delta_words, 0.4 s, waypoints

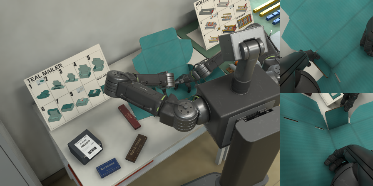R 165 1377 1182, 0 100 0, -93 0 36, 58, tips 12 4 104, 18 76 105, 3 73 104, -10 75 102, -23 75 92. L 46 1306 1115, 2 100 -2, 41 -3 -91, 81, tips 13 31 89, 18 -110 90, 3 -116 87, -10 -111 88, -26 -106 69. Base. Camera 1391, -4 76 65, 100 5 0

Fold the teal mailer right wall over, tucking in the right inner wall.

R right 2 down 12 tipaway 0 close 2t500501500i500498500m500500501r500500500l500501499 L right 11 down 16 near 24 tipnear 2t500499500i500500500m500519511r500500500l500500500 B500500500
